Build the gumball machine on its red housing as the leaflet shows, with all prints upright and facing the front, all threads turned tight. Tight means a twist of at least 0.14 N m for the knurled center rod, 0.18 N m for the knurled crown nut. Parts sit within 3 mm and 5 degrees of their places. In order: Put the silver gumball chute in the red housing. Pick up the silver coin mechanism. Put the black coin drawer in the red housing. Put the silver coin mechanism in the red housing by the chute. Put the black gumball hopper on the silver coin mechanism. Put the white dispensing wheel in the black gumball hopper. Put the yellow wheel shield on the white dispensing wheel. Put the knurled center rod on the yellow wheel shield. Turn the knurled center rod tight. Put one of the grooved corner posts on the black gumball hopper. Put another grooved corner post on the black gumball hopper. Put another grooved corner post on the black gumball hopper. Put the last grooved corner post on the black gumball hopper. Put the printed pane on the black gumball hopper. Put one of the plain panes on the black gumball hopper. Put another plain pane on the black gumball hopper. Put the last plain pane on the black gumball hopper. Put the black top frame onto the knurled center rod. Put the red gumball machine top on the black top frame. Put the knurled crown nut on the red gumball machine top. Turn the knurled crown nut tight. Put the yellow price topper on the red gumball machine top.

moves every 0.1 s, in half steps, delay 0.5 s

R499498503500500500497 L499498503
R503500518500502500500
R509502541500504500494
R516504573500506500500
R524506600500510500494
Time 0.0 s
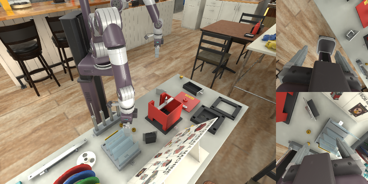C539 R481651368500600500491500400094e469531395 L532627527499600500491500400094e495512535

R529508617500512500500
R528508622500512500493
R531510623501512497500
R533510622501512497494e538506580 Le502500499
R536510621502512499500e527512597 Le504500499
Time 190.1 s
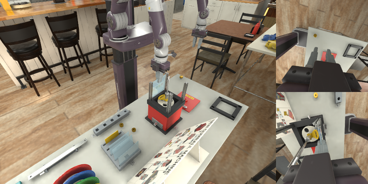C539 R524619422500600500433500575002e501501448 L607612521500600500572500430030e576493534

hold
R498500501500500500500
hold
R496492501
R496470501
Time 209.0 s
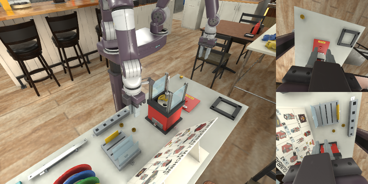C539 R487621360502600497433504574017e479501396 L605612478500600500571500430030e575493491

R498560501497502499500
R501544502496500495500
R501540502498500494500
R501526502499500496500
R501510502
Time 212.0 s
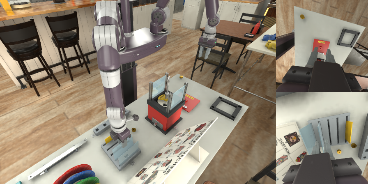C539 R473664350504600496434506574017e469541375 L605612478500600500571500430030e575493491

hold
hold
hold
hold
hold
R499472503
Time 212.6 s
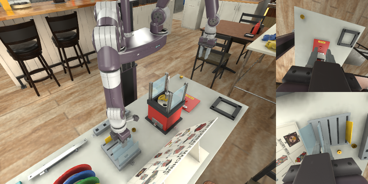C539 R473664350504600496434506574002e469541375 L605612478500600500571500430030e575493491

R497442503499500503500
R497416503500500504500
R497402503500500506500
R497396503
R499394503
R499394503
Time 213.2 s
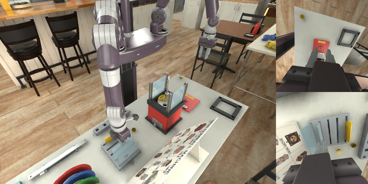C539 R473658350503600495433506574002e469535376 L605612478500600500571500430030e575493491

R499394503
R499396503
R499396503
R499394503
R498394501
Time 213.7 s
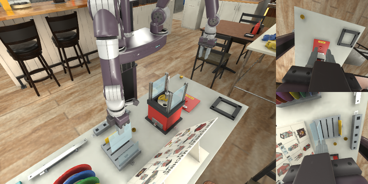C539 R472632350501600495433504574002e469513385 L605612478500600500571500430030e575493491

R498394501
R499394503
R501396504
R510398505500496500500
R535406508501486502500
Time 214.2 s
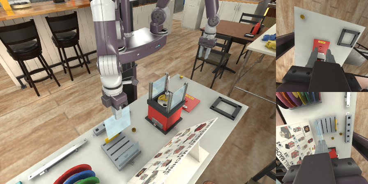C539 R472608351501600495433504574002e468498395 L605612478500600500571500430030e575493491

R563422515503476501500
R595452520502464499500
R616478525502456499500
R626492528502452499500
R626496528504452499500
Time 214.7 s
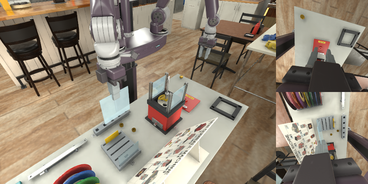C539 R475580351500600495430504571002e468484411 L605612478500600500571500430030e575493491

R625496532502450499500
R623498538502448499500
R619496550502446499500e555504503 Le498500501
R615496562502446499500
R601498578501446497500
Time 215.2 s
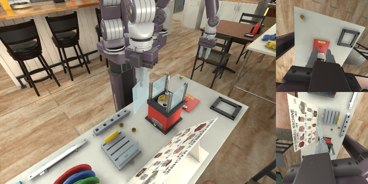C539 R504573357500600497409502541002e478483414 L605612478500600500571500430030e575493491

R588498593502444499500
R568496607502446499500
R548496619502448499500
R528496626504452499500
R514498629504456500500
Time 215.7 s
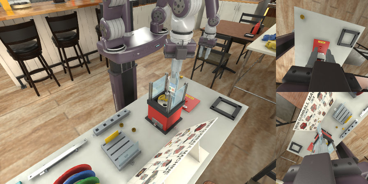C539 R534573370500600498400500495002e492484417 L605612478500600500571500430030e575493491

R508498625503460501500
R507504617503462501500
R506520590503470501500
R503536559502480499500
R500544530502490499500
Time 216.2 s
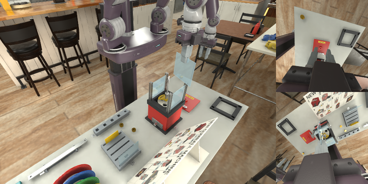C539 R546573397501600499410500456002e494482427 L605612478500600500571500430030e574493491

R498542511502496499500
R497526503
hold
hold
hold
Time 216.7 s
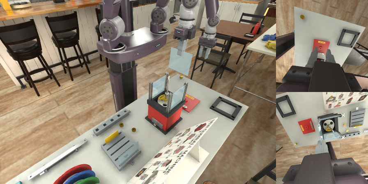C539 R548580420500600499425499434002e495481437 L605612478500600500571500430030e575493491

hold
hold
hold
hold
hold
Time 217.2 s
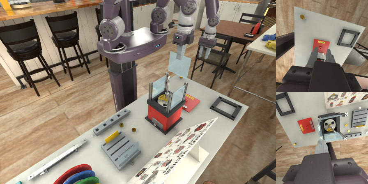C539 R548583421500600500425500434002e496482437 L605612478500600500571500430030e575493491

R494498500
hold
hold
hold
R496510501
R494520502
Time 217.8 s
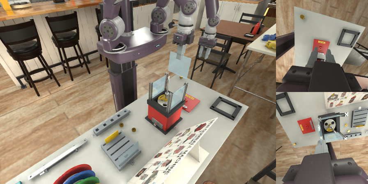C539 R548583421500600500425500434002e496482437 L605612478500600500571500430030e575493491

R494524502
R496520501
R496516501
R496514501
hold
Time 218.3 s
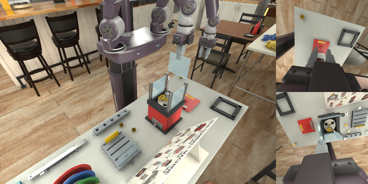C539 R548585421500600500425500434002e497483436 L605612478500600500571500430030e575493491

hold
hold
R497520499
R497544499
R498558501
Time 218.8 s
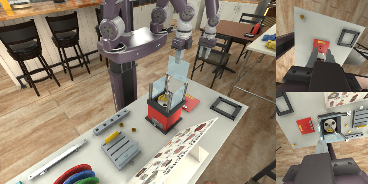C539 R547590421500600500425500434002e499484436 L605612478500600500571500430030e575493491

R498560501
R496560501
R496558500
R496558501
R498558501
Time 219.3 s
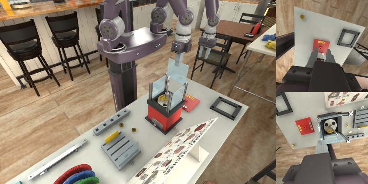C539 R547596421500600500425500434002e504488434 L605612478500600500571500430030e575493491

R496548500
R497538499
R497526499
R496520501
R496510501
